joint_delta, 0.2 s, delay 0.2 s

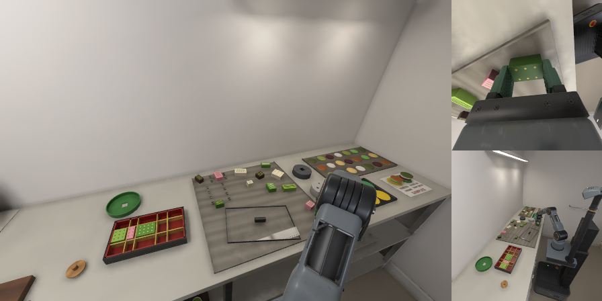R joints 55 46 80 0 54 -129, 372 -444 40, 1 0 -100, -96 27 -1, 54. Torso joints 490. Base. Head -18 31. Camera 26 138 691, 81 -27 -51, -31 -95 0

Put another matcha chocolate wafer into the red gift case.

R485440525500535516497 B500500500
